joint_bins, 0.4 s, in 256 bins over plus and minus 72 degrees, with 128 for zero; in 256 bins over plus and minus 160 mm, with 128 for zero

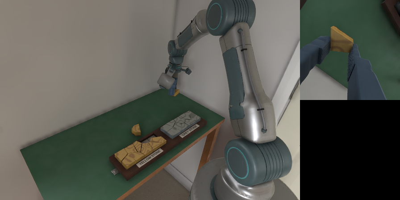R joints 41 34 94 0 51 -57, 470 -383 81, 1 -1 -100, -27 96 -1, 39. Torso joints 74. Base. Camera 98 476 643, 42 -72 -55, -84 -53 5

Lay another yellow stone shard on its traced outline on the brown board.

112 109 156 128 119 171 88 128 128 128 128
